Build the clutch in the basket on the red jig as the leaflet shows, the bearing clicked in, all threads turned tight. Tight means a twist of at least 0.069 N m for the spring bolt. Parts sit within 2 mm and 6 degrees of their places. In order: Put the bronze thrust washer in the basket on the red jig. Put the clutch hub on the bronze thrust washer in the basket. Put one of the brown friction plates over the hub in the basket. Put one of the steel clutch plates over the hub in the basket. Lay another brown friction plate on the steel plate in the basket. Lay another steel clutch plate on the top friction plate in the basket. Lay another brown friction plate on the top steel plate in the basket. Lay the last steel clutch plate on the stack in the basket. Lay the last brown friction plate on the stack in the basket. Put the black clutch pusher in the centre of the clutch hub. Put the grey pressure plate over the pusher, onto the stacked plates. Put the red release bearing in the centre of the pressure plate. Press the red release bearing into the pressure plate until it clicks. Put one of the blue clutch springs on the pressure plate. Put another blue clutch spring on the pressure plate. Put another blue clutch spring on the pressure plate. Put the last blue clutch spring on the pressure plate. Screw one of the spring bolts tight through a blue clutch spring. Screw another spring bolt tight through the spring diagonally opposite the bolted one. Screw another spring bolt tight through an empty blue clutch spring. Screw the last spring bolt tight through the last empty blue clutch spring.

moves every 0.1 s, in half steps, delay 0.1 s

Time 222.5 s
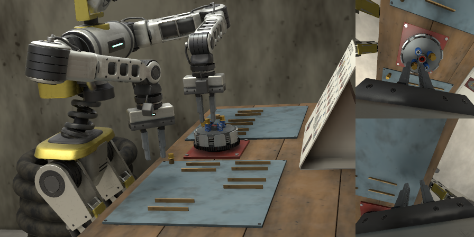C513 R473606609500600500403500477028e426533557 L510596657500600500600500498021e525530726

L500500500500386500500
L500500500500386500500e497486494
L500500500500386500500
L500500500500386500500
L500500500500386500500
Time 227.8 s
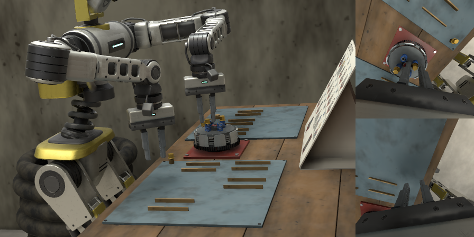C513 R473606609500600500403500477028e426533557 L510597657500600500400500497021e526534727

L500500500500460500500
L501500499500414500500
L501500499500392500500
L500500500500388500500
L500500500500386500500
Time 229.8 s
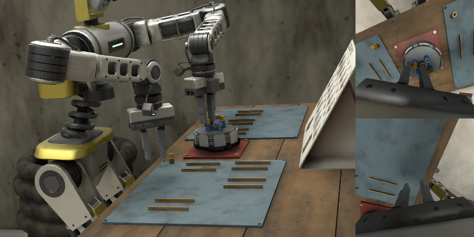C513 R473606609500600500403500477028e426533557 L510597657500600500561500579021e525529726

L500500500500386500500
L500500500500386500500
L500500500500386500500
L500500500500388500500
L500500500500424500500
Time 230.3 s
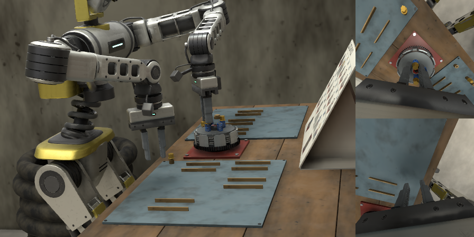C513 R473605609500600500403500477028e426533557 L510597657500600500459501591021e525527726

L500500500501470501493
hold
L500500500500500500495
hold
L501500499499502499496
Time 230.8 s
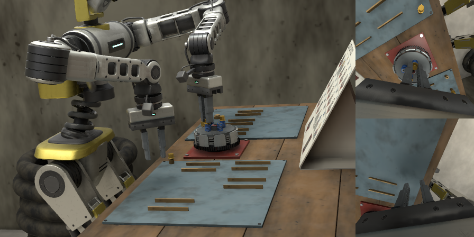C513 R473605609500600500403500477028e426533557 L509597657500600500447500585012e525527726

hold
L501500499500504500496
L501500499500538500500
L501500499500582500500
L501500499500604500500
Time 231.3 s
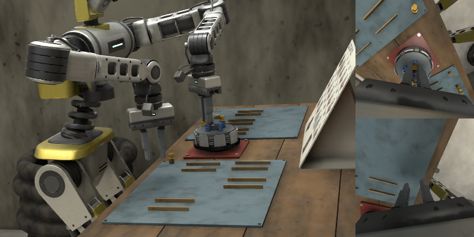C513 R473605609500600500403500477028e426533557 L509597657500600500475500597012e525527726

L501500499500610500500e500500500
L501500499500610500500
L501500499499610499500
L501500499499610499500
L501500499500610500500
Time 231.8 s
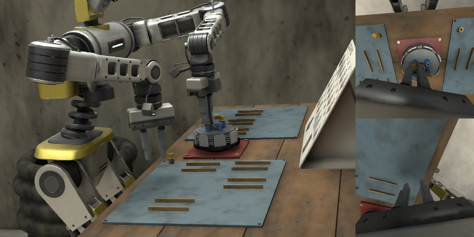C513 R473605609500600500403500477028e426533557 L509597657500600500572500570012e525529726

L501500499500610500500
L501500499500610500500
L501500499500610500500
L501500499500610500500
L501500499500610500500
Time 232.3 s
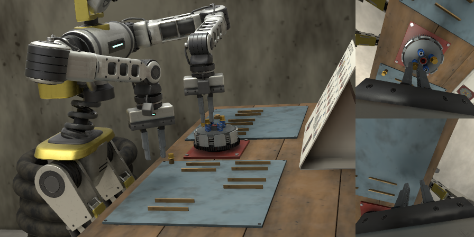C513 R473605609500600500403500477028e426533557 L509597657500600500596500472012e525532726

L501500499500610500500
L501500499500610500500e500498500
L501500499500610500500
L501500499500610500500
L501500499500610500500
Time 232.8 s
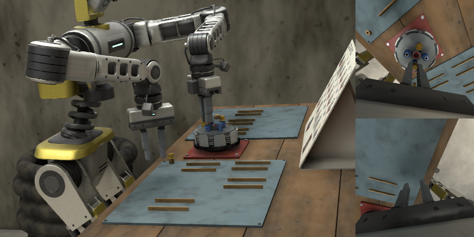C513 R473605609500600500403500477028e426533557 L509597657500600500524500403012e526532726

L501500499500610500500
L501500499499610501500
L501500499499610501500
L501500499499610499500
L503500497499612499500
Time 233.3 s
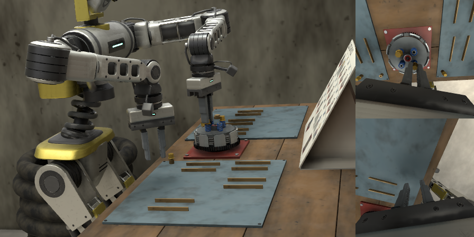C513 R473605609500600500403500477028e426533557 L509597657500600500429500430012e526534727

L501500499500610500500
L501500499500574500500
L500500500500530500500
Le500492503
L501500501500500500504
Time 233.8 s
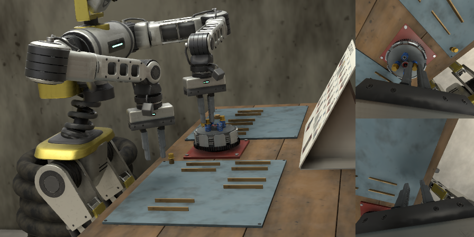C513 R473606609500600500403500477028e426533557 L509597657500600500403499477014e526534727

hold
L501500501501500499510
L501500501501500499507
hold
hold
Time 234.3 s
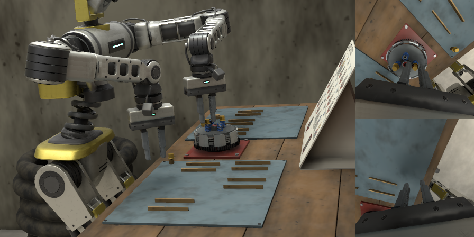C513 R473605609500600500403500477028e426533557 L510597657500600500403500477021e526534727

L500498500
R503498514 L500482500
R510496532 L499464501
R519494558 L499462516500486500500
R524492579 L499472535500470500507
R525490589e615478545 L501490554499454501500
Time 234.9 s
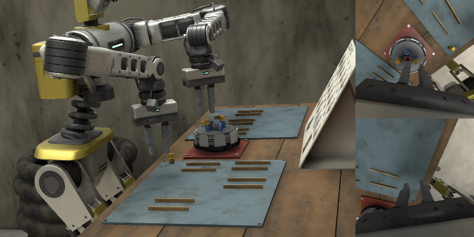C513 R477604621500600500403500477028e442531560 L509589661500600500406500467021e526530731

R527492587 L500506566500442500500
R521502565 L498514571500438500500
R511516538 L498516571500438500500
R504514515 L498516571501438501500
L498514571501438501500
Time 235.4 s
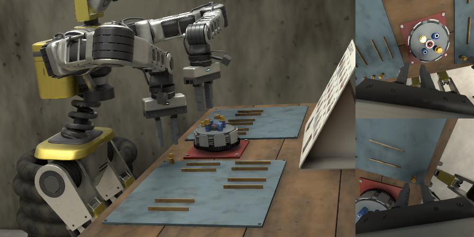C513 R481605636500600500403500477028e461529570 L509593680500600500439500421028e525531750

L498514571500438500500
L500514572500438500500e477504575
R500500500 L500514572501438501500e473502574
L500514569500438500500e467504574
L498516571500438500500
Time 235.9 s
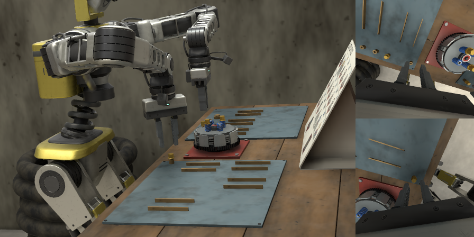C513 R481606636500600500403500477028e460530570 L509597700500600499495499400028e518532771

L500514572501438501500
L500514572501438501500
L498514571500438500500
L498514568501438499500
L500516561503440500500
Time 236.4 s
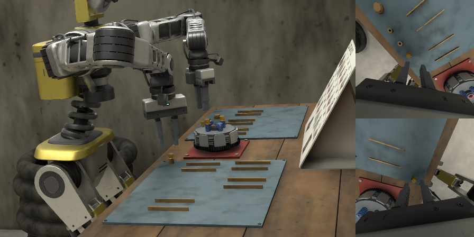C513 R481605636500600500403500477028e460530570 L509600719500600500552500415028e503537791

L499522544501460501500
L500528525500482500500
L500520511
L500508503
L500500500500500500500
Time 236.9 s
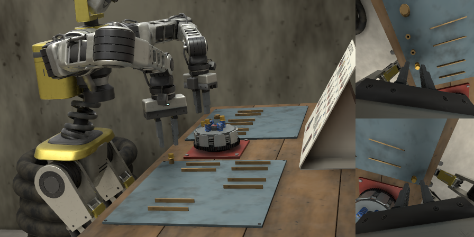C513 R481606636500600500403500477028e460530570 L509606726500600500568500427028e497539796

hold
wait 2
R503512500
R504524499
R503526500
R500524500
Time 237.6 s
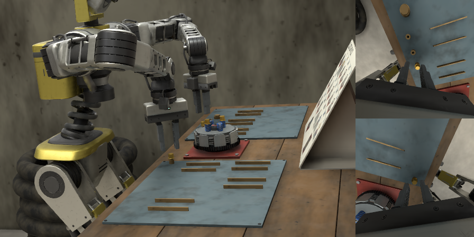C513 R482609635500600500403500477028e461532570 L509605726500600500568500427028e497539796

R500520500
R500514500
R500508500
hold
hold
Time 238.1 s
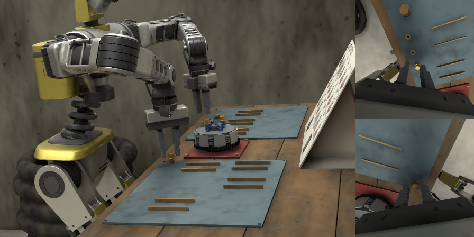C513 R482613636500600500403500477028e462534570 L509605726500600500568500427028e497539796

R500500500500500500480
hold
hold
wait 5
R500480500e500478503
R500458500e494468500
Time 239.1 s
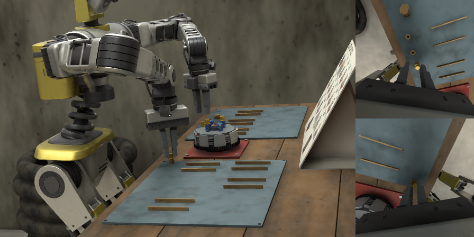C513 R482612635500600500403500477012e462532570 L509605726500600500568500427028e497539796

R501442501
R507434504500498500500
R530438515499494501500
R553446529499492501500
R570452537500488500500
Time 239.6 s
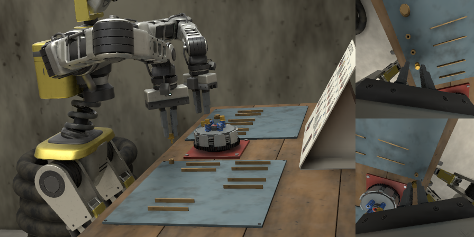C513 R486596638500600499403500475012e464523573 L509605726500600500568500427028e497539796

R578458543501486499500
R581460545500486500500
R581460545500486500500
R581460545501486499500e542484557
R576470540501488499500e536488555
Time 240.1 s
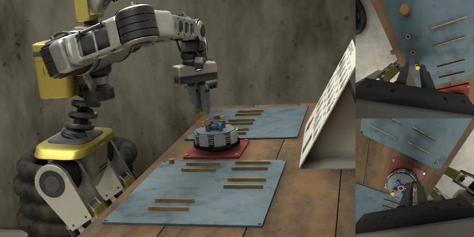C513 R508584650499600500407499462012e477519588 L509605726500600500568500427028e497539796

R551504527500492500500
R526538514
R510548504
R503542500500500497500
R500524500
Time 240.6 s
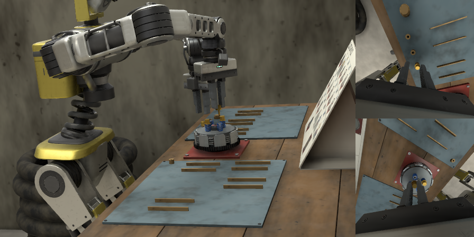C513 R518589655499600500409499458012e482523594 L509605726500600500568500427028e497539796

R500508500
hold
hold
hold
R500502500
R500506500
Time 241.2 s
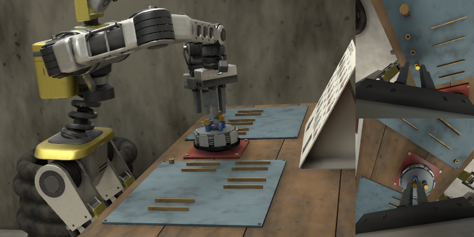C513 R518592655500600500409500458012e482524594 L509605726500600500568500427028e497539796

R500508500
R500510500
R500510500
R499512499500500500504
R499516499
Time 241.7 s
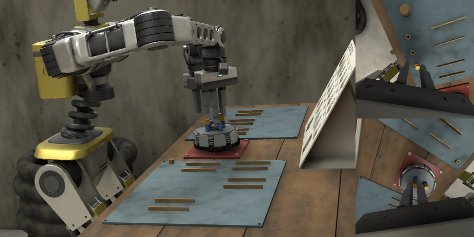C513 R518593655501600500409501458012e482525594 L509605726500600500568500427028e497539796

R500500500
hold
hold
hold
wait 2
R499496499
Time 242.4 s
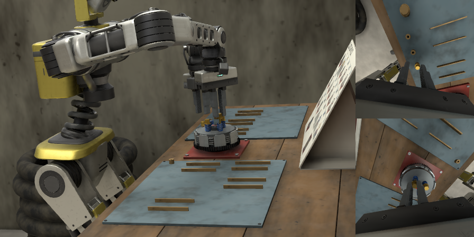C513 R518593655500600500409500458012e482525594 L509605726500600500568500427028e497539796

R499492499
R500494500
hold
hold
R500502500
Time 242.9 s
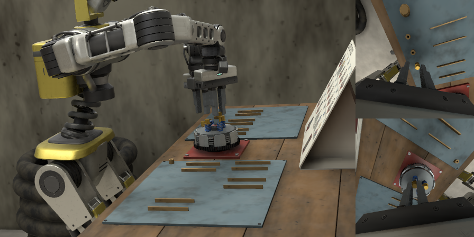C513 R518592655500600500409500458012e482524594 L509605726500600500568500427028e497539796

R500504500
R500508500
R500508500
R500508500
R500510500
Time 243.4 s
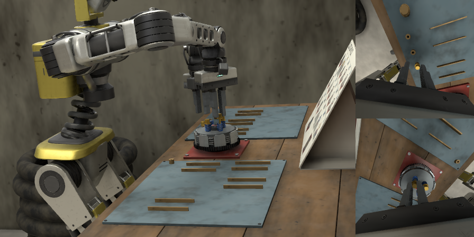C513 R518593655500600499409500458012e482525594 L509605726500600500568500427028e497539796

R501500501
hold
hold
hold
hold
hold
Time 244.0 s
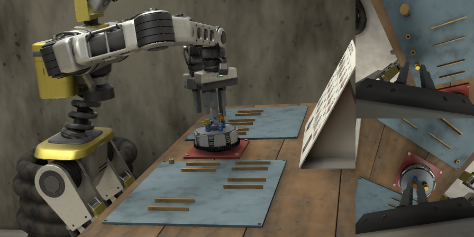C513 R518593655500600500409500458012e482525594 L509605726500600500568500427028e497539796

hold
R500504500
R500506500
R500508500
R501508501
hold
R500502503
R500504503
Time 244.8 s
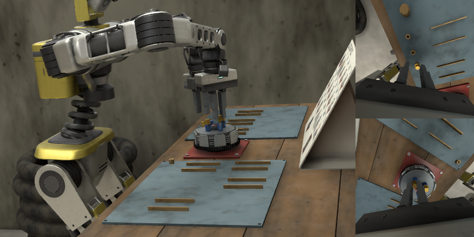C513 R518595655500600499409500458012e482526594 L509605726500600500568500427028e497539796

R501506501
R501508501
R501508501
R501508501
hold
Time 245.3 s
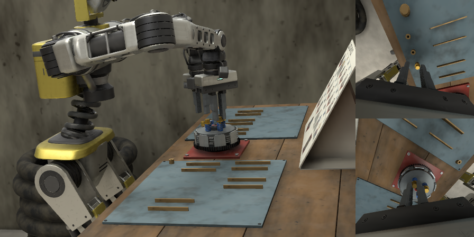C513 R518595655500600500409500458012e482526594 L509605726500600500568500427028e497539796

hold
R500506500
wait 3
R500508500
hold
hold
R501506501
R501506499
R500508497
R499508499
hold
R497506500
hold
R499508501
R499508504
hold
R500508503
R501506504
R504506504
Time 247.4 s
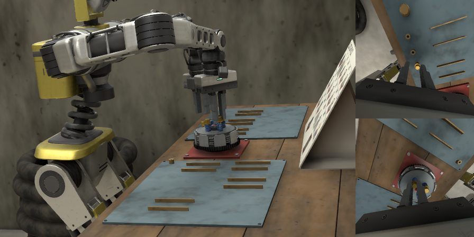C513 R518596655500600499409500458012e482526594 L509605726500600500568500427028e497539796

R503508503
R504508501
R506506500
hold
R504506499
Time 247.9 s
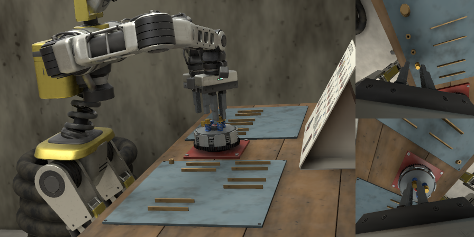C513 R518595655500600499409499458012e482526594 L508605726500600500568500427028e497539796

R504506496
hold
R501506496
R500508494
hold
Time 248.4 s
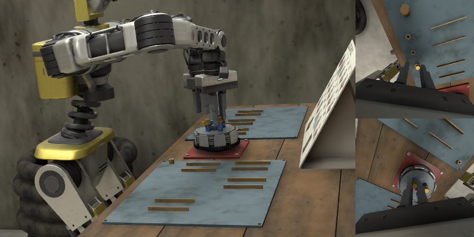C513 R518596655500600500410500457012e482526593 L509605726500600500568500427028e497539796

R499506496
R496508496
R496508499
R496508499
R494508500
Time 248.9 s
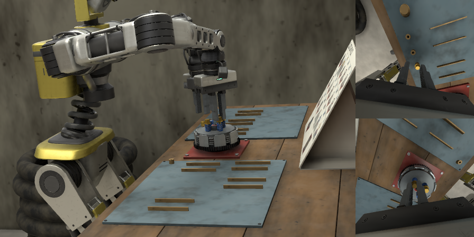C513 R518596655501600500409501458012e482526593 L509605726500600500568500427028e497539796

R493508502
R494508503
R494508506
hold
R496508507
R497508509
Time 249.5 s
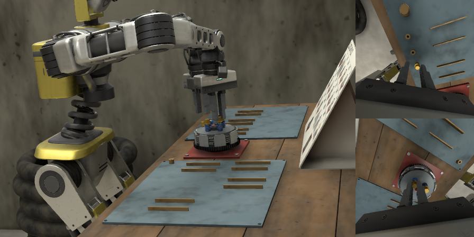C513 R518596655501600499409501458012e482526594 L509605726500600500568500427028e497539796

R500508508
hold
R503506508
R504506510
R506506508
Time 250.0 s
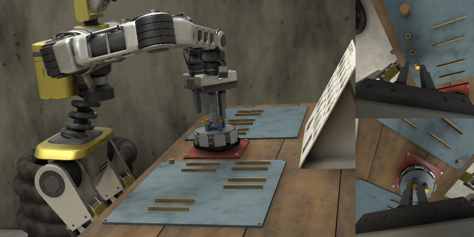C513 R518595655500600498409499458012e483526595 L508605726500600500568500427028e497539796

R506506506
R503506503
R500506500
R500506497
R499506496
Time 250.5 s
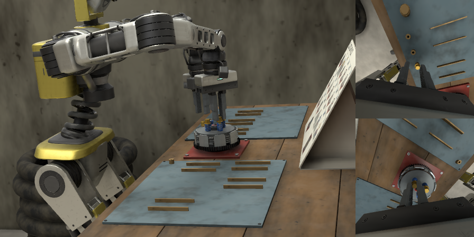C513 R518596655500600500409500458012e482526594 L509605726500600500568500427028e497539796

R499506496
hold
R497508497
R499508496
R500508494
hold
R500508492
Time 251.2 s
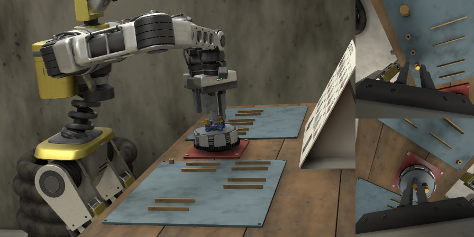C513 R518596655501600500410501457012e482527593 L509605726500600500568500427028e497539796

hold
R498508490
R498508490
R497508492
R497508492
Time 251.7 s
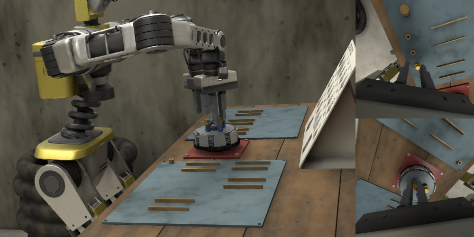C513 R518596654501600501409501458012e481527592 L509605726500600500568500427028e497539796

R494508492
R493508490
hold
R490510490
R487510490
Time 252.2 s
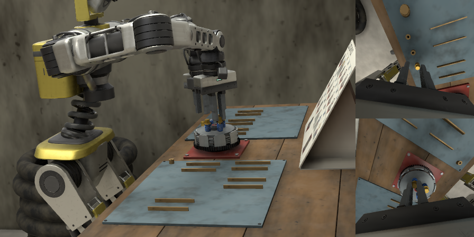C513 R517596654502600501410502457012e481527592 L509605726500600500568500427028e497539796

R487510490
R490510493
R499500499500500500500
hold
hold
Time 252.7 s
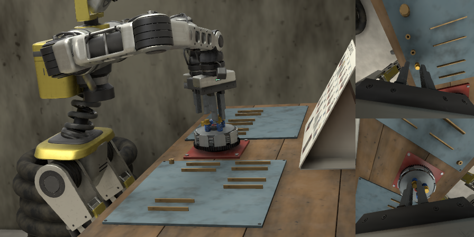C513 R517595654503600501410503458012e481527591 L509605726500600500568500427028e497539796

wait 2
R500500497501546501500
R499500499503592503500
R499500499503608503500
R500500497501608501500
R500500497501608501500e500484506
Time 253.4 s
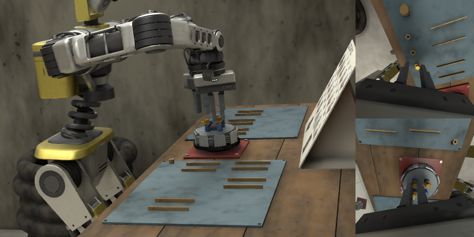C513 R517595654502600502402502520012e481526592 L509605726500600500568500427028e497539796

R500500497501610501500
R500500497501610501500
R500500497501610501500
R500500497501608501500
R500500497501608501500
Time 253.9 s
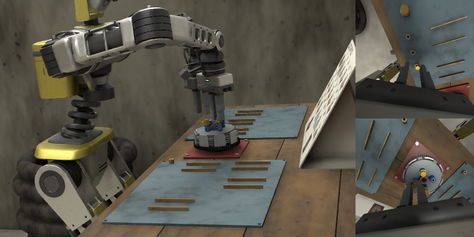C513 R517595654502600502467499594012e481523593 L509605726500600500568500427028e497539796

R500500497501608501500e499484504
R500500497501608501500
R500500497501608501500
R500500497501608501500
R500500497501608501500
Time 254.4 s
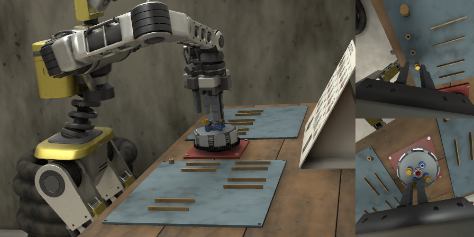C513 R517596654502600502564497577012e480520594 L509605726500600500568500427028e497539796

R500500497501608501500e499480510
R499500499501608501500
R499500499501600501500
R500500497501562501500
R500500497500522500500
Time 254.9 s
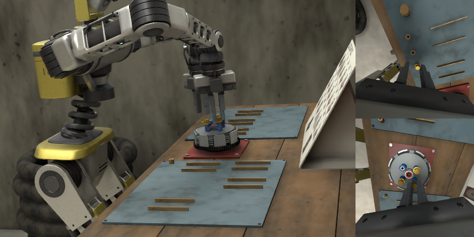C513 R517596654503600502600498492012e480516595 L509605726500600500568500427028e497539796

hold
hold
R500500497499500501510
R500500497499500501509
hold
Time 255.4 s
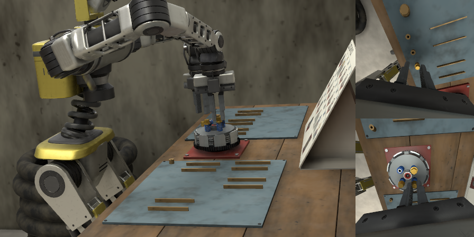C513 R517596654502600502599498487022e480516596 L509605726500600500568500427028e497539796

hold
R500500500499492499500
R500500500499450499500
R500500500499408499500
R500500500499390499500
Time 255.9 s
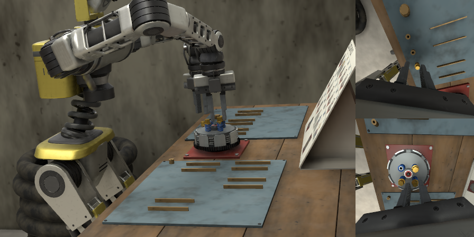C513 R517596654502600501599498513021e480517595 L509605726500600500568500427028e497539796

R500500503497386497500
R499502501497386497500e501508499
R499500499496386499500
R500500500496386499500
R500500500499386499500
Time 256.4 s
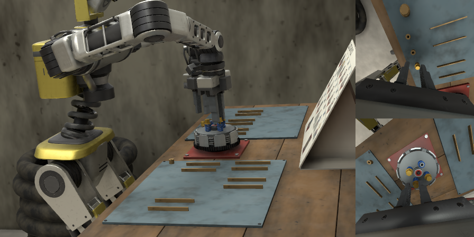C513 R517596654503600501535498594021e481521594 L509605726500600500568500427028e497539796

R500500500499386499500
R500500500497386497500
R500500500497386497500
R500500500496386499500
R500500500496384499500e501502501
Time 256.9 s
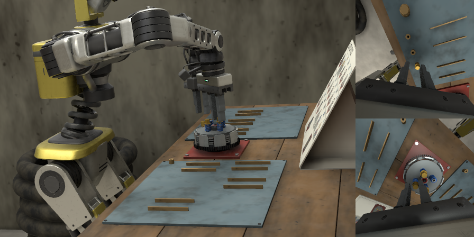C513 R517596654503600502433501574021e481525592 L509605726500600500568500427028e497539796

R500500500499384499500
R500500500499386499500
R500500500496386499500
R500500500496386499500
R500500500499386499500
